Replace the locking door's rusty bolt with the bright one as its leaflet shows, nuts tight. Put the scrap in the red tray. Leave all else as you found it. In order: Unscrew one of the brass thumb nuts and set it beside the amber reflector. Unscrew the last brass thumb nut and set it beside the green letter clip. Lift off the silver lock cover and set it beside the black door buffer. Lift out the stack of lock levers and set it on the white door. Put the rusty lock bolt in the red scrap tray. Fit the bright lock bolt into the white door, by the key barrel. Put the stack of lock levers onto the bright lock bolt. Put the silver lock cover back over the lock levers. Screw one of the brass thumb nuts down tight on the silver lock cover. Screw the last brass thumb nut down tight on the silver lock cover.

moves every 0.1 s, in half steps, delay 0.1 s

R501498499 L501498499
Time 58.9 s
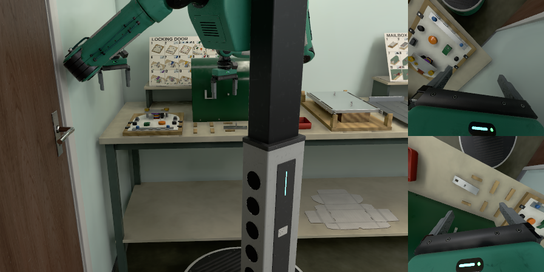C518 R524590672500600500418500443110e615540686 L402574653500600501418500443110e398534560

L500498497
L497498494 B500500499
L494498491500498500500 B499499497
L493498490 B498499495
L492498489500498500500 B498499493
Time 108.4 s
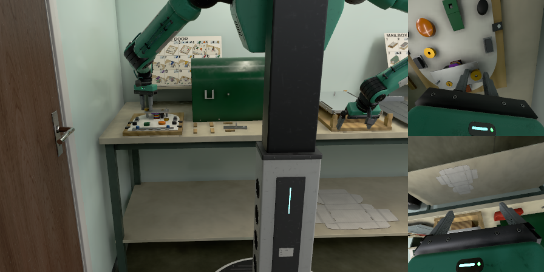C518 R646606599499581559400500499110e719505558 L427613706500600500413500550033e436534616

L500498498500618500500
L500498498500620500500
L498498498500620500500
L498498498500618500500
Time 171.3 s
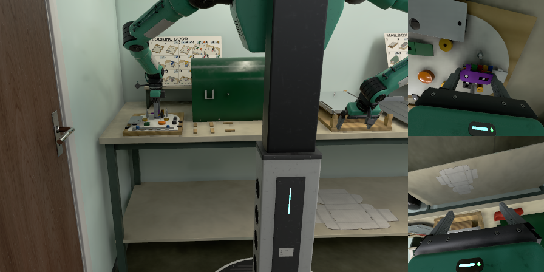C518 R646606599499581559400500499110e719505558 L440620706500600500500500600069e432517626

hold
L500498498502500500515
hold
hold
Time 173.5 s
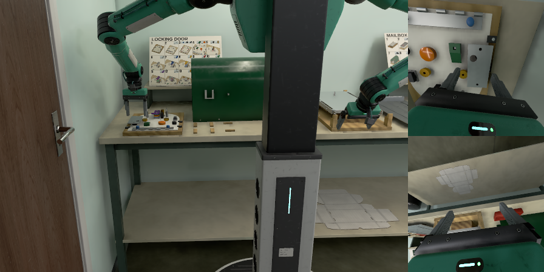C518 R646606598499581559400500499110e719505558 L416615682500600500400500503074e413509603

hold
hold
hold
hold
L500514498
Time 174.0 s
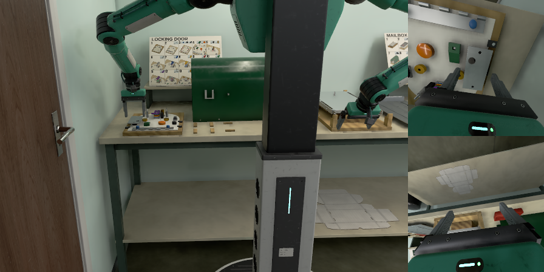C518 R646606599499581559400500499110e719505558 L416615682500600500400500499074e413509603

L500526500500502500500
L500522500
L500508500
hold
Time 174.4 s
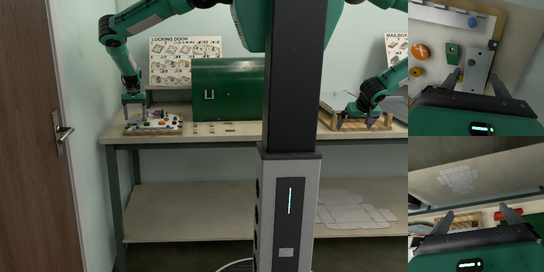C518 R646606599499581559400500499110e719505558 L416619682500600499400500500074e415511605

hold
L500496498502500500471
hold
L500498498
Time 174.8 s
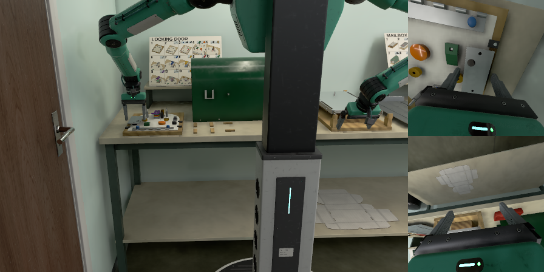C518 R646606599499581559400500499110e719505558 L416619682500600500400500500073e415511605

hold
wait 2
L500492498
L502482498
L506460503
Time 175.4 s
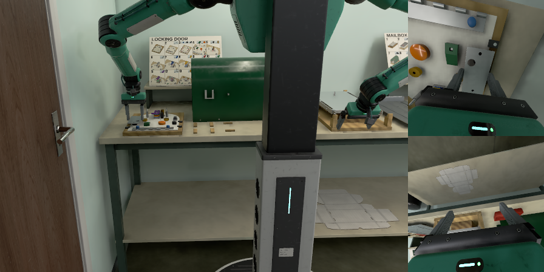C518 R646606599499581559400500499110e719505558 L416618682500600500400500500057e414511604

L512444511500494500500
L522448521500462500500
L535466531500426500500e510496524
L545482543500406500500e521506539
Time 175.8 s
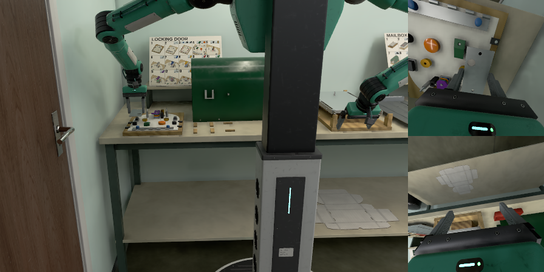C518 R646606598499581559400500499110e719505558 L419609685500600500402500482057e413507605

L551492551500398500500
L555496551500396500500
L553496551500398500500
L550496546502400500500
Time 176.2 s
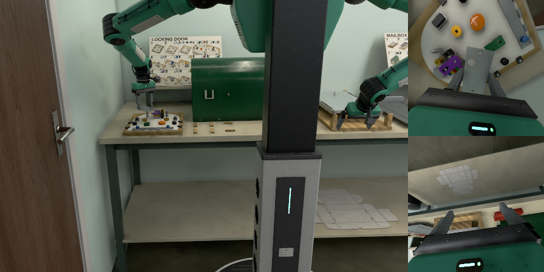C518 R646606599499581559400500499110e719505558 L430608696500600500439500421057e420511614

L545498541502404502500e535514541
L536500534502426502500
L527498528502454500500
L516498513500480500500
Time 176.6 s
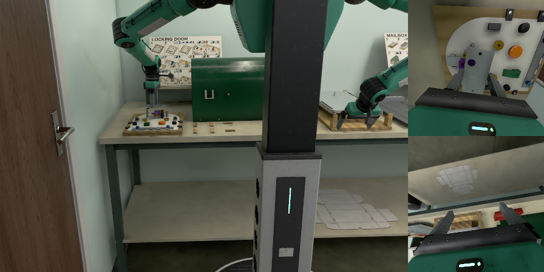C518 R646606599499581559400500499110e719505558 L438608704499600500491500400057e425513620

L506498503500494500500
L500498498
hold
hold
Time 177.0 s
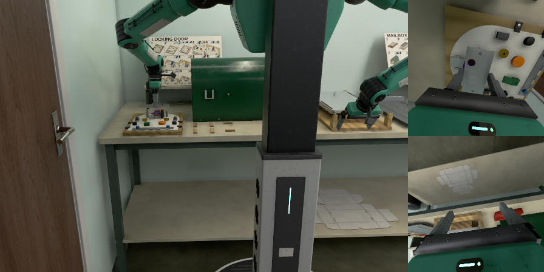C518 R646606599499581559400500499110e719505558 L440608706500600500500500400057e427514621

L500502498
L500508498
L500510498
L498510498
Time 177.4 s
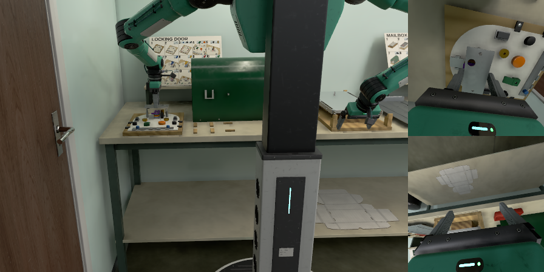C518 R646606599499581559400500499110e719505558 L440609706500600500500500400057e427515622

L499510496
L499510496
L500510498
L500510498
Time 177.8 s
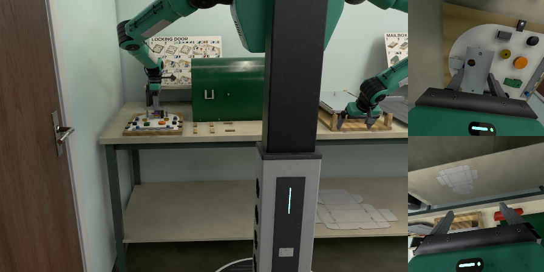C518 R646606599499581559400500499110e719505558 L440611705500600500500500400057e428516622

L500510498
L500508498
L500506498
L500504498
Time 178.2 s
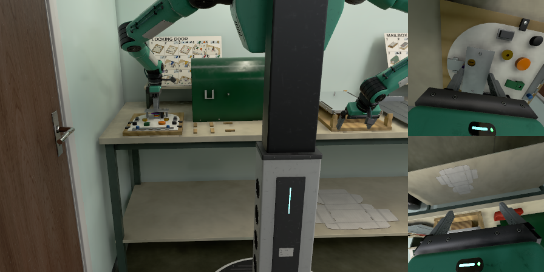C518 R646606599499581559400500499110e719505558 L440614705500600500500500400057e429518622

L500502498
L500500498
hold
hold
L500500498502500500517
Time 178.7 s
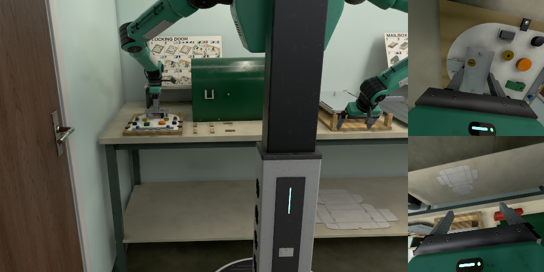C518 R646606599499581559400500499110e719505558 L440615706500600500500500400057e430518623

hold
hold
hold
L500496498
L500490498
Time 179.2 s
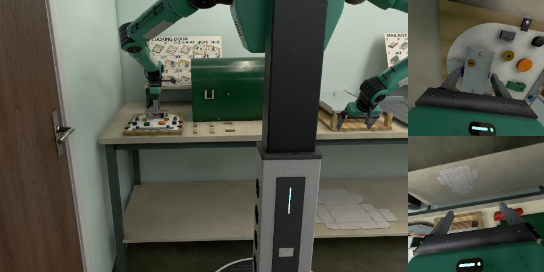C518 R646606599499581559400500499110e719505558 L440615706500600501500501400074e430518622

L497482493500494500482
L484470477500480500500
L472464458500464500474
L460470443500458500500
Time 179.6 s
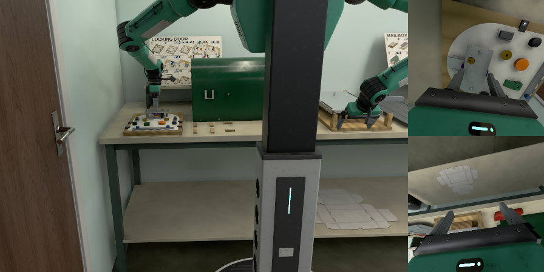C518 R647606599499581559400500499110e719505558 L438611703499600501509501400046e424515617

L458488441498460500495e462478456
L462512446498462498500e474488466
L470530455500464498500
L476538465500468500500
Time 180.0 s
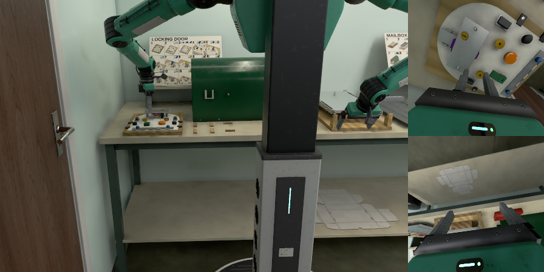C518 R646606598499581559400500499110e719505558 L430609693500600500534500406035e418512611

L483534474500474500500
L491518486500486500500
L497504493
hold
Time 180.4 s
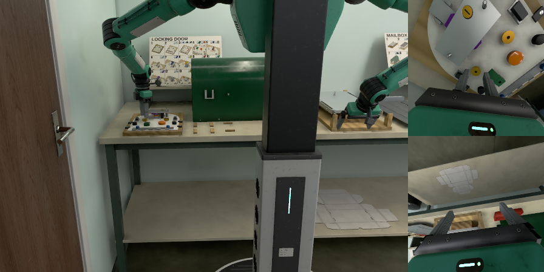C518 R646606599499581559400500499110e719505558 L426616688500600500551500414035e417514607

hold
L500508498
L500518498
L500524498
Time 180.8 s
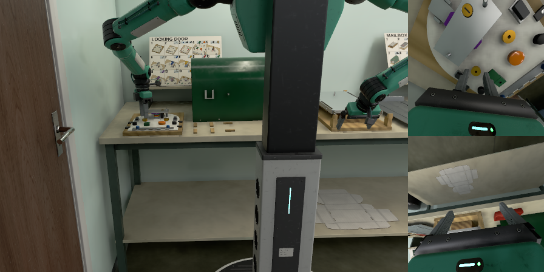C518 R646606599499581559400500499110e719505558 L426618687500600500551500414035e418514607

L500522498
L502514498
L502504498
L500500498
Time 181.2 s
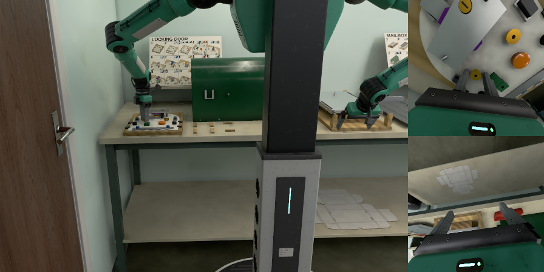C518 R646606599499581559400500499110e719505558 L427622687500600500551500414035e419517608

L498498498500498500479
hold
hold
L500498498
hold
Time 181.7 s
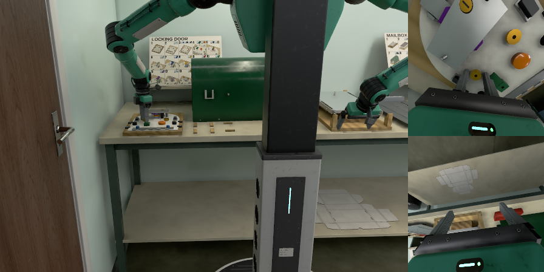C518 R646606599499581559400500499110e719505558 L426622687500600500551500414035e420517609

hold
hold
hold
L500492498
L500482498502498500500
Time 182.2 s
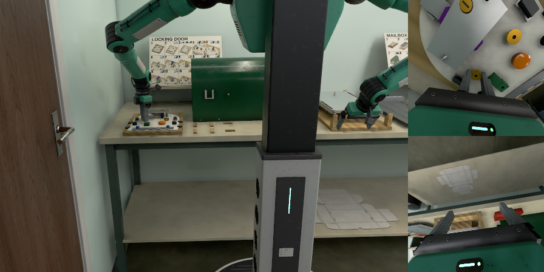C518 R646606599499581559400500499110e719505558 L426622687500600500551500414023e419517608

L500464500502482500500
L502452502500468500500
L503452507500466500500
L502462513500472500500
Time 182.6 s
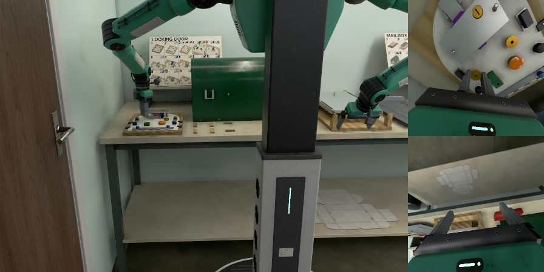C518 R646606599499581559400500499110e719505558 L426614688500600500564500423023e417514607

L503472529500472500500
L502478543500468500500
L503480556500462500500e529504548
L503480560500458500500
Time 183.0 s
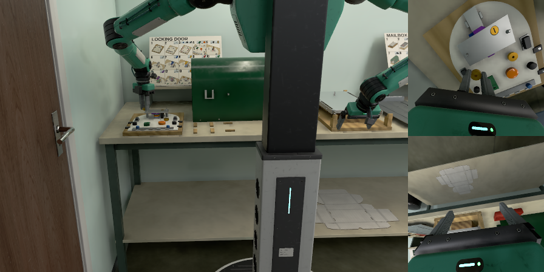C518 R646606599499581559400500499110e719505558 L427609696500600500581500442023e420514612

L504486554500464502500
L503496537500474502500
L501500516
L499498504502496500500
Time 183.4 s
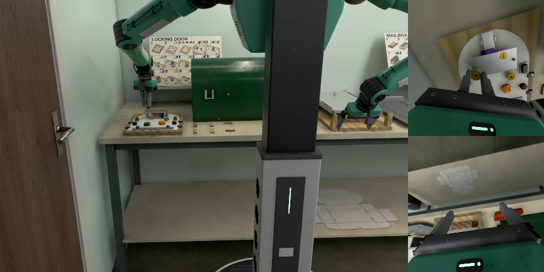C518 R647606599499581559400500499110e719505558 L427608705500600499591500459023e426515620

hold
hold
hold
L500502498
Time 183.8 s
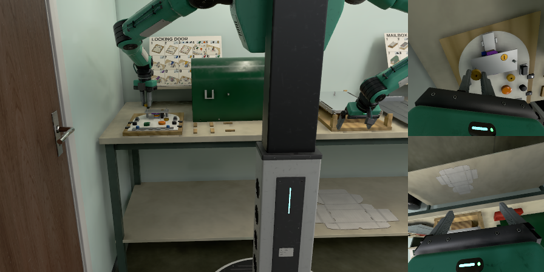C518 R646606598499581559400500499110e719505558 L427608705500600500591500459023e426515620

L500506498
L501510496500500498500
L500510498
L500510498
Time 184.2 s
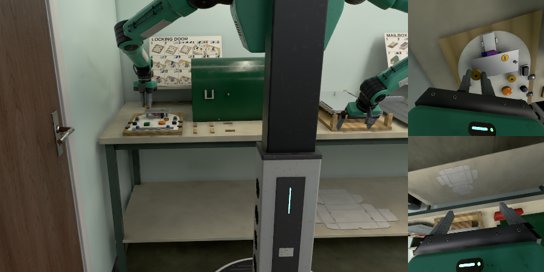C518 R646606599499581559400500499110e719505558 L427610705501600500591499459023e427516620

L502508498
L501508496
L500508498
L500506498
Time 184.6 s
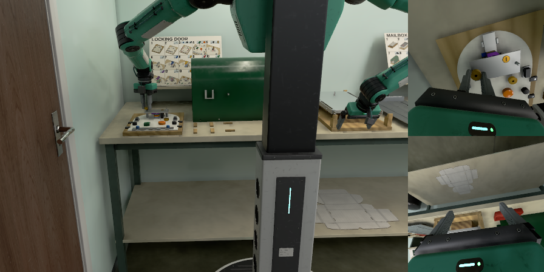C518 R646606599499581559400500499110e719505558 L427612705501600500591499459023e427517620

L500502498
hold
hold
L500500498502548500500
L500500498502596500500
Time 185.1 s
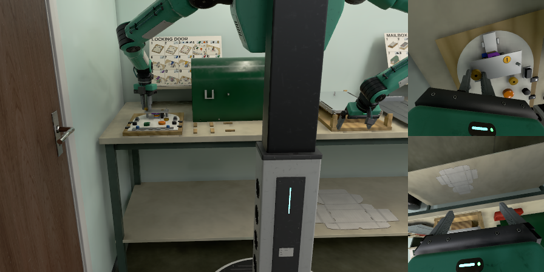C518 R646606599499581559400500499110e719505558 L427612705501600500590500457023e428518621

L500500498500618500500e503494507
L500500498500620500500
L500500498500620500500
L500500498500618500500
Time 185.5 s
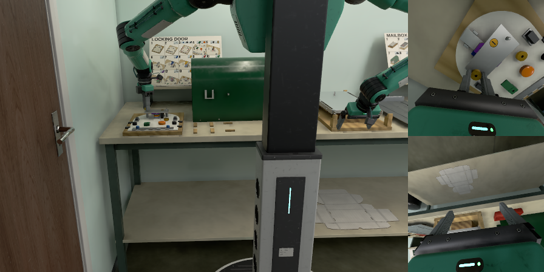C518 R646606599499581559400500499110e719505558 L427612705501600500538500408023e428517621

L500500498500618500500e503496507
L500500498500620500500
L500500498500620500500
L500500498500618500500
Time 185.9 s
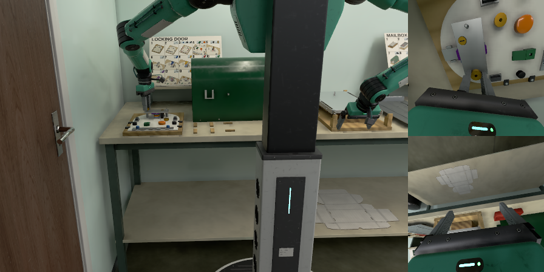C518 R646606599499581559400500499110e719505558 L427612706500600500455500411023e428516622

L500500498500620500500e505498507
L500500498500620500500
L500500498500620500500
L501500496500618500500e501496504
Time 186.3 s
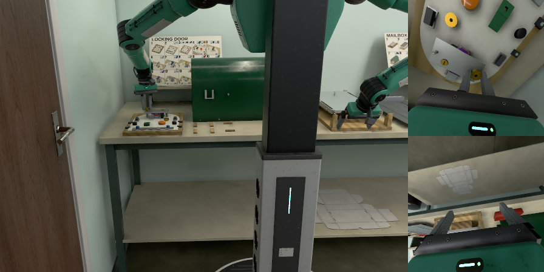C518 R647606598499581559400500499110e719505558 L427612706500600500401500487023e428516622

L501500496500618500500
L501500496500618500500
L501500496500620500500
L501500496500620500500e503496507
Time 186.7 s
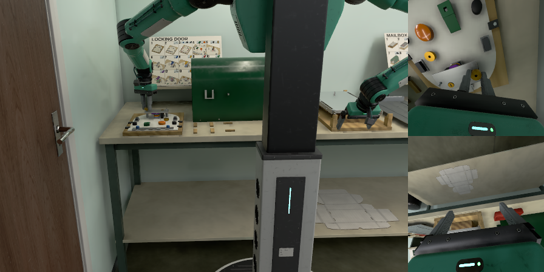C518 R646606599499581559400500499110e719505558 L427613706500600500418500558023e428515622

L501500496500618500500
L501500496500618500500
L501500496500620500500
L499500496500620500500e502498502
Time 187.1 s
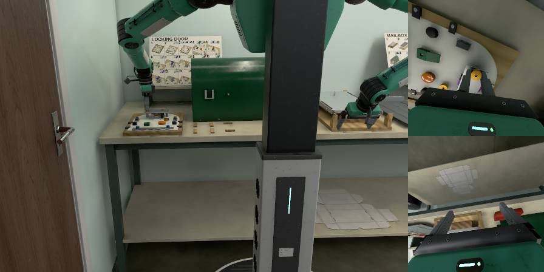C518 R647606599499581559400500499110e719505558 L428613706500600500490500600023e428514623

L499500496500618500500
L499500496500618500500
L499500496500618500500e502498502
L498500498500612500510
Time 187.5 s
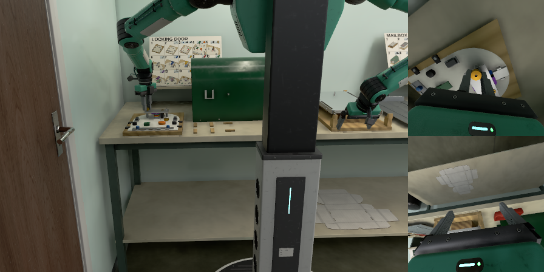C518 R647606599499581559400500499110e719505558 L427613705500600500569500573023e427514622

L498500498500572500500
L500500498500528500500
hold
L500496498500492500500
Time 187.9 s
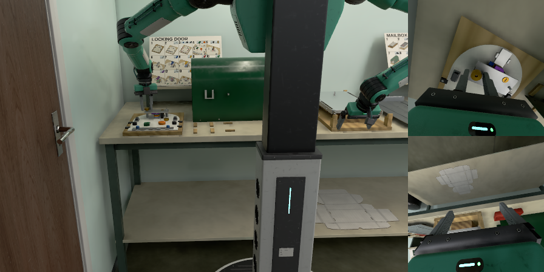C518 R646606599499581559400500499110e719505558 L427613705500600500596500527033e427514623

L500496498500452500500
L500498498500408500500
L500498498500386500500e504500503
L500498498502382500500
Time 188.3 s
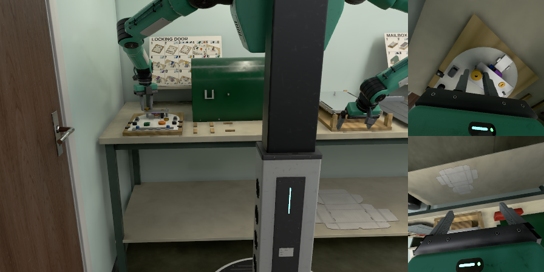C518 R646606599499581559400500499110e719505558 L427613705500600500582500557033e428514623

L500496500502382500500
L500498498500382500500e504502503
L500498498500380500500
L500498498500380500500
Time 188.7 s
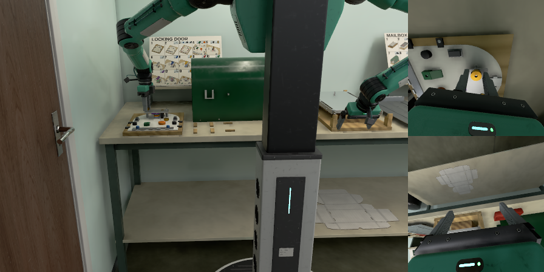C518 R646606599499581559400500499110e719505558 L427613705500600500500500600033e427514622

L500498498500382498500
L500498498500382500500e505502505
L500498498500382500500
L500498498500380500500
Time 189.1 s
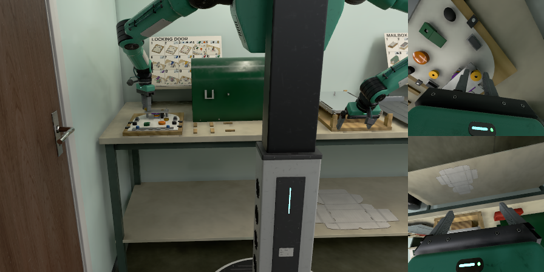C518 R646606599499581559400500499110e719505558 L427613705500600500425500566033e428515622

L500498498500380500500
L500498498500382500500e503500505
L500498498500382500500
L500498498500380500500
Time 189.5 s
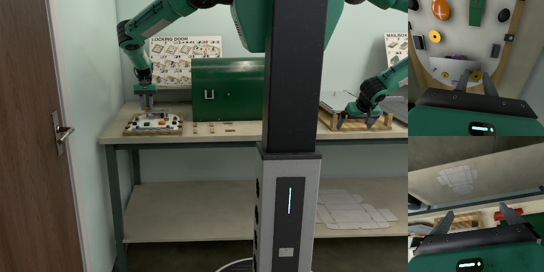C518 R646606599499581559400500499110e719505558 L427613705500600500400500496033e428515622

L500498498500382498500
L501498496500382500500e504502503
L501498496500382500500
L500496498500382500500
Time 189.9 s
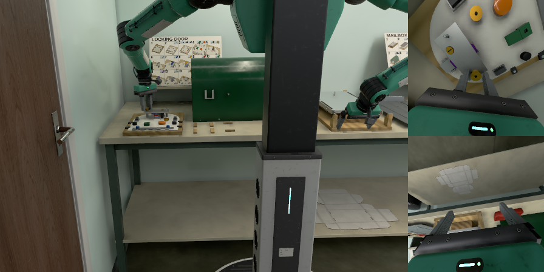C518 R646606599499581559400500499110e719505558 L427613705500600500446500416033e428516622

L500498498500380500500
L500498500500380500500e504502503
L500498498500382500500
L500498498502382500500
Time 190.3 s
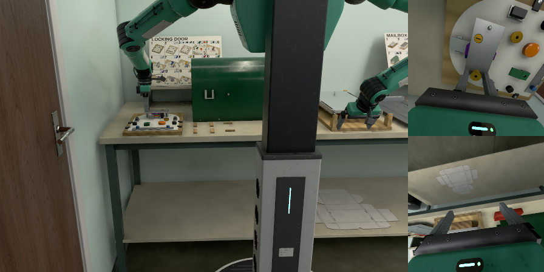C518 R646606599499581559400500499110e719505558 L427613705501600500519500402033e428517621

L500498498500380500500
L500498498500388500500e505502505
L500498498500430500500
L500498498500472500500
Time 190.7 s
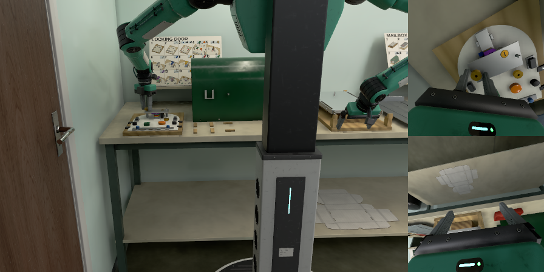C518 R646606599499581559400500499110e719505558 L427613705501600500586499448033e428518621

hold
hold
L500498498502502500481
L500498498502510500500
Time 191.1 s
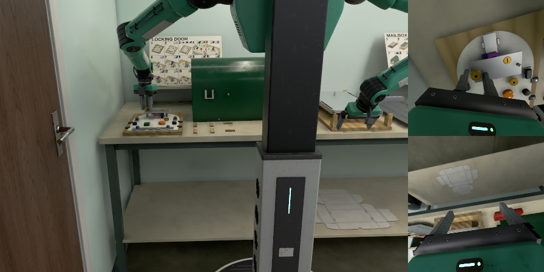C518 R646606599499581559400500499110e719505558 L427613705501600500591499459033e428517621

L500498498500548500500
L500498498500590502500
L500498498500614500500
L500498498500618500500e503494507
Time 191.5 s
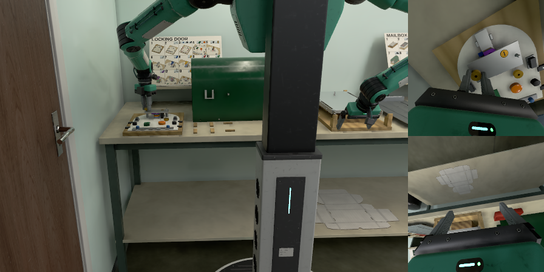C518 R646606599499581559400500499110e719505558 L427613705500600500566500425023e428517621

L500498498500620500500
L500498498500620500500
L500498498500618500500
L500498498500618500500e501494504
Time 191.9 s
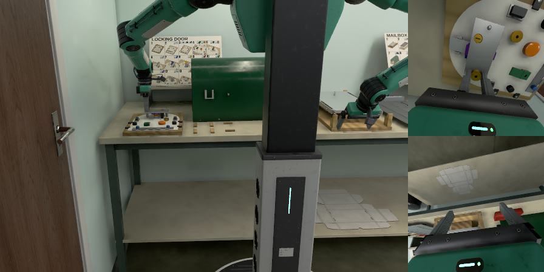C518 R646606599499581559400500499110e719505558 L427613706500600500496500400023e428517621

L500498498502618500500
L500498498500618500500
L501498496500620500500
L501498496500620500500e501494504
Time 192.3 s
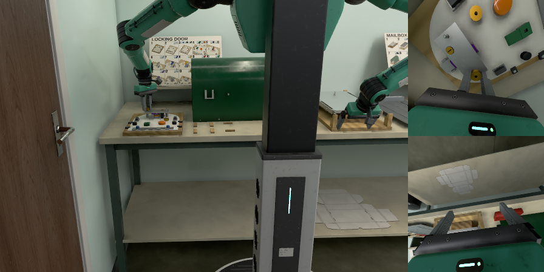C518 R646606599499581559400500499110e719505558 L427613706500600500422500437023e428516622

L501498496500620500500
L500498498500618500500
L500498498500618500500
L500498498500618500500e503496505
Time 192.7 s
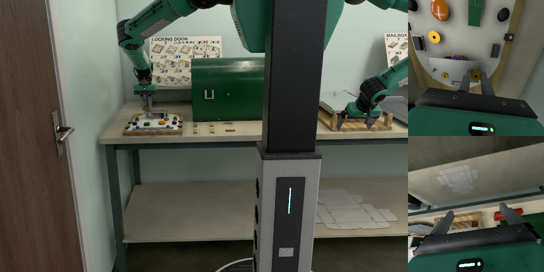C518 R646606599499581559400500499110e719505558 L427613706500600500402500518023e428515622

L500498498500620500500
L500498498500620500500
L500498498500618500500
L500498498500618500500e504496503
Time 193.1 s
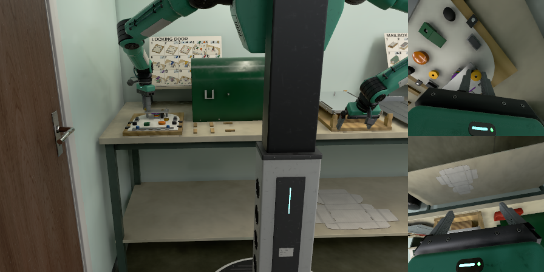C518 R646606599499581559400500499110e719505558 L427613706500600500459500591023e428515622

L500498498500618500500
L500498498500620500500
L500498498500620500500e503498505
L500498498500620500500
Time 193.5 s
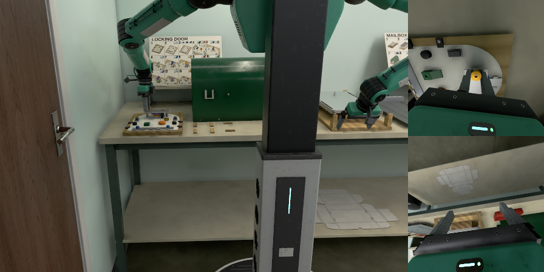C518 R646606599499581559400500499110e719505558 L427613705500600500542500591023e428514623

L500498498500618500500
L500498498500610500510
L500498498500572500500e503498505
hold
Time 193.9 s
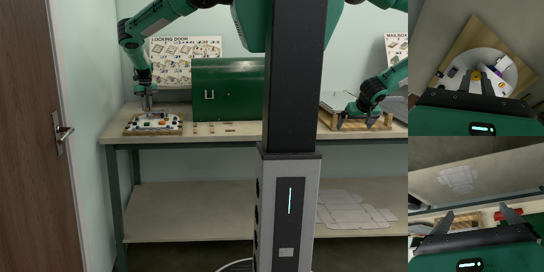C518 R646606599499581559400500499110e719505558 L427613705500600500595500532033e428514623

hold
L498496498500492500500
L498496498500452500500
L500498498502410500500
